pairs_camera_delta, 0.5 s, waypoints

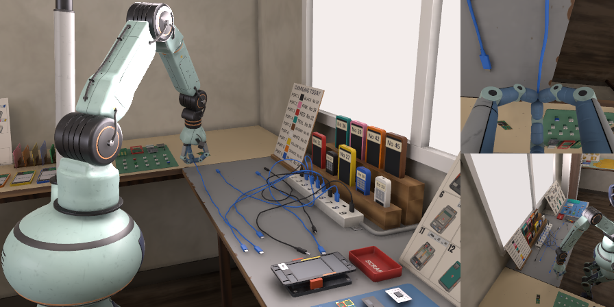R -139 32 1564, -4 88 47, -99 -10 9, 3, tips 0 -8 132, 8 6 132, -9 5 129. Base. Camera 515, -4 -96 -29

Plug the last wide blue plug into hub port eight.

position x=+28 y=-28 z=-50 rotation rx=-2.5 ry=+9.3 rz=+2.6 grip=-3 thumb thumb_x=+0 thumb_y=+2 thumb_z=-2 index index_x=-4 index_y=-3 index_z=-3 middle middle_x=+0 middle_y=+0 middle_z=+0 | base forward=+0 left=+0 turn_left=+0.0
